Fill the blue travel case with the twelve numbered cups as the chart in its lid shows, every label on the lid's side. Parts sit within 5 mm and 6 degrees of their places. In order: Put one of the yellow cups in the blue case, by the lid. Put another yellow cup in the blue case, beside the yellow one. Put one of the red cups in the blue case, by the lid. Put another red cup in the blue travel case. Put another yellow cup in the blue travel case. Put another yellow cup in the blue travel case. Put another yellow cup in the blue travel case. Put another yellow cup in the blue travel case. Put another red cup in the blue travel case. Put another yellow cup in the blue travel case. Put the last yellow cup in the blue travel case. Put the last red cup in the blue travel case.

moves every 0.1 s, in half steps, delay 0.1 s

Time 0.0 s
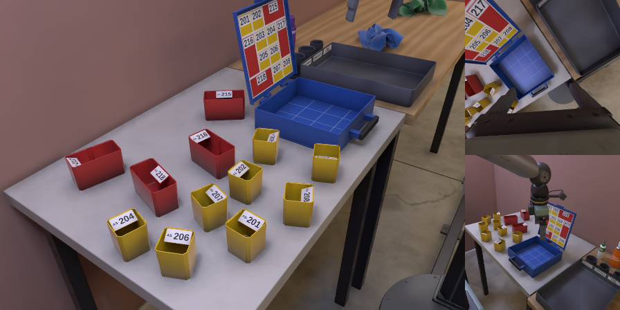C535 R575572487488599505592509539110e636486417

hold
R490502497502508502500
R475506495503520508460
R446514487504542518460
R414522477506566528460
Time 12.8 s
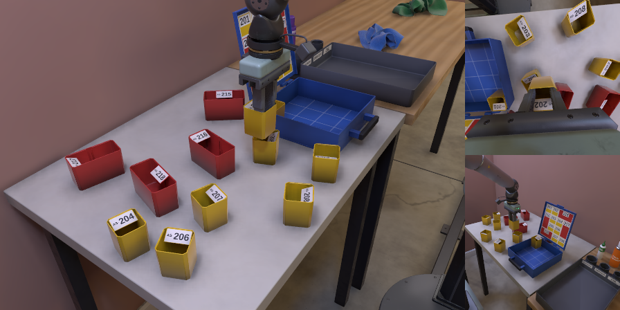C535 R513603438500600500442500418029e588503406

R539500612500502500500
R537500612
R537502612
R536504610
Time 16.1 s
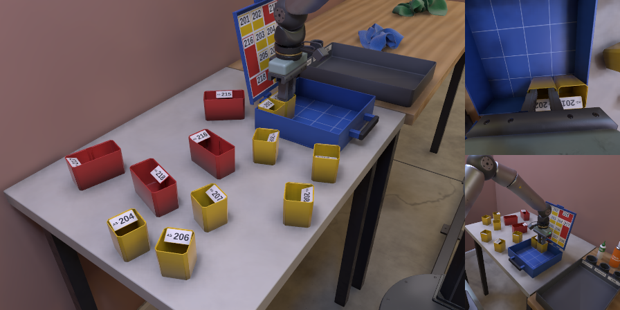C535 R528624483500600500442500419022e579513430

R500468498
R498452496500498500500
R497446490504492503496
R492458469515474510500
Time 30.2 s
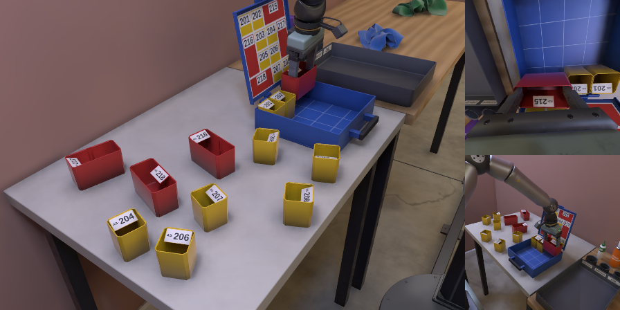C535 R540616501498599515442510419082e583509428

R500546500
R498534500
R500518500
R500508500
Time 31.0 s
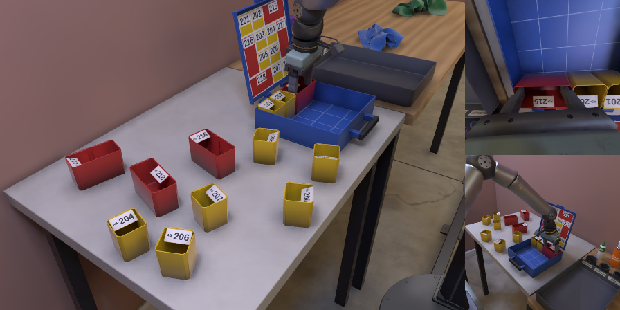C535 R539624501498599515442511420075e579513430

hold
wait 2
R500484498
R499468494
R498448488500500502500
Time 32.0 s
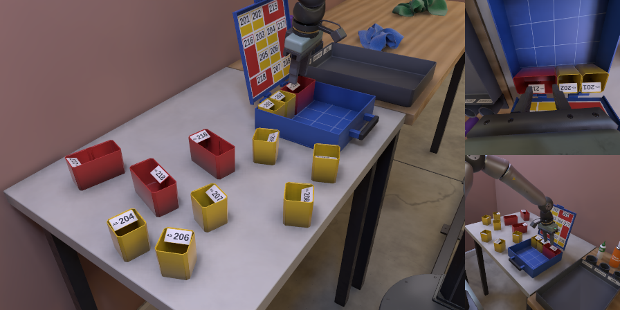C535 R533611492490598519439509421031e586505421

R413498406513508537500
R406500399509508535500
R406500397502510530500
R408502393494508519500e480516440
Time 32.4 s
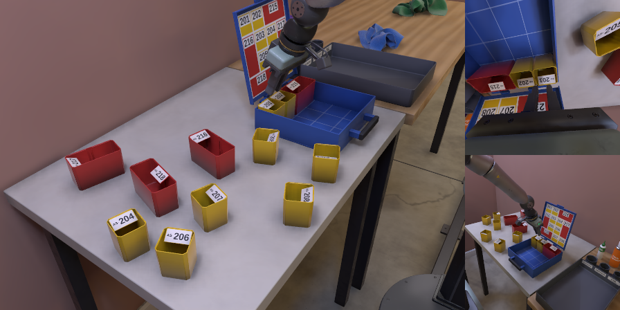C535 R513611471467591527433498426016e588503408

R412504392489508507500
R416508394485508494500
R420510395484508484500
R425516403487508477500
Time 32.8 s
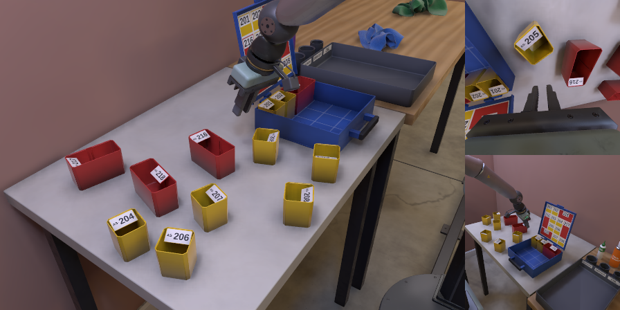C535 R495612447472594520428493431016e578512395

R435520416491508475500
R454518443493506481500
R476512469497502490500
R491506489498500496500
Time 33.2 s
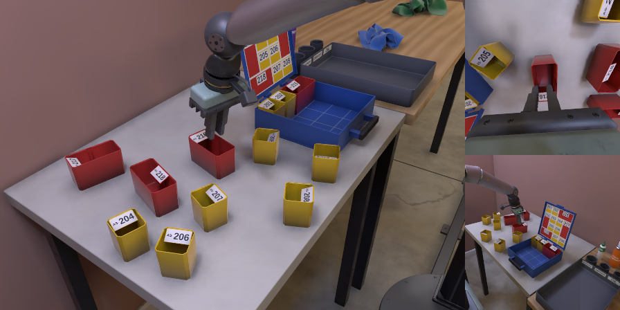C535 R484616434486598516424500435016e569524389

R498502496
hold
hold
hold
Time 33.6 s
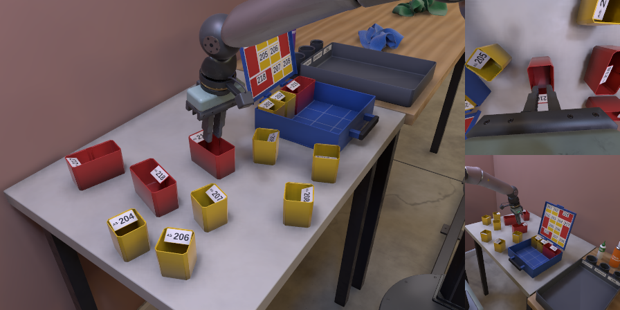C535 R484616433487598516424500434016e568525390

R497518504
R495536507
R495540507
R497532504
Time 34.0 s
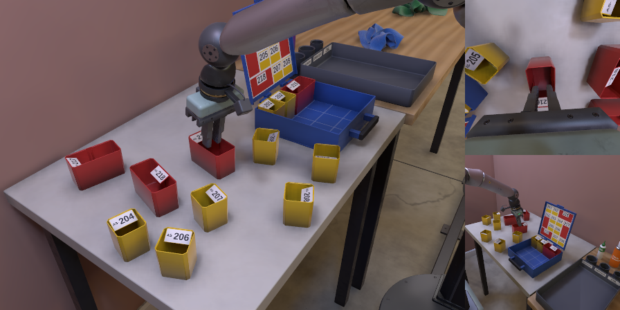C535 R483622435487598516424500434016e566528390

R496522502
R498512502500500500516
hold
hold
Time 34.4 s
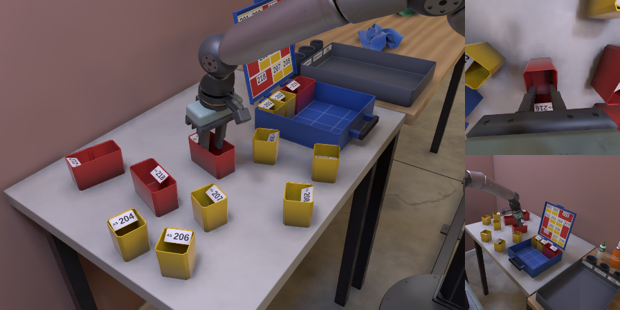C535 R483625435487598516425500434029e565529391

hold
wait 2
R500484500
R502466502
R513436508
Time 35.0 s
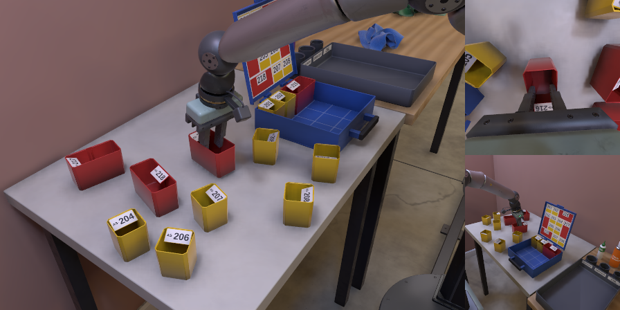C535 R483621435487598516425500434029e566528391

R530414516500496500500
R561414533500492500500
R589432547500488500500e568424513
R604462555500486500500
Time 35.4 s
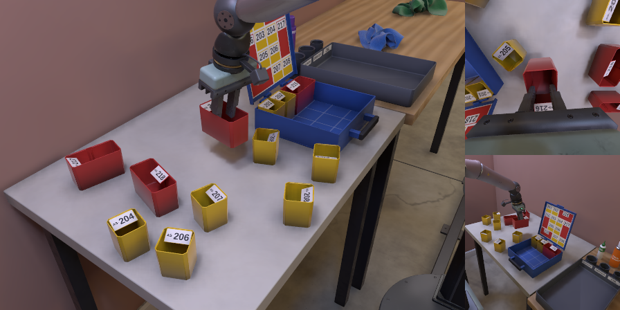C535 R495604442485598515428500430029e578513393

R610486558500486500500
R613498560500486498500
R611502560500486498500
R602510555500488500500
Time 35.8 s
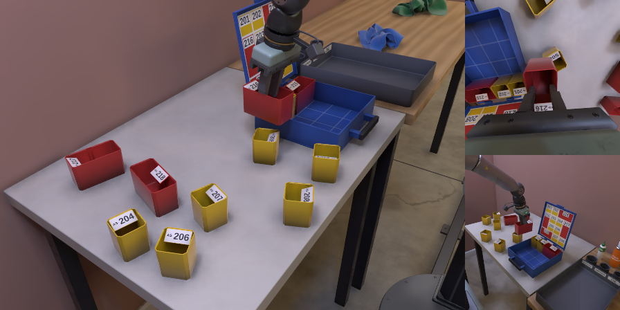C535 R520603455484598513436500423029e593500401

R591516549500490500500
R565516532502492498500
R535510518502496498500
R515506508
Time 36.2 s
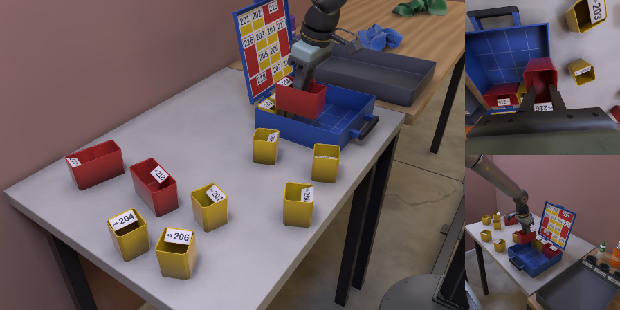C535 R534606462483598512441500419029e600496407

R504502503500500500500
hold
hold
R498508500500498500500
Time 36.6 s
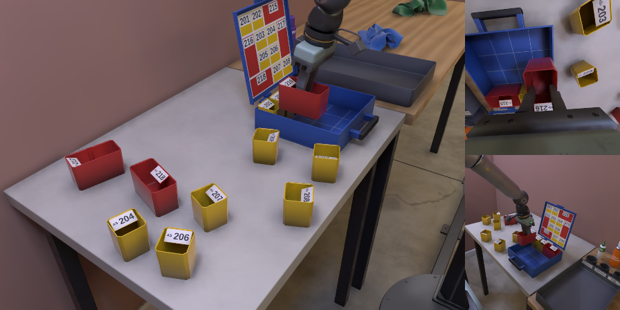C535 R535606463483598512441500419029e600496407

R498518500
R498532500498498500500
R500546498
R498554500
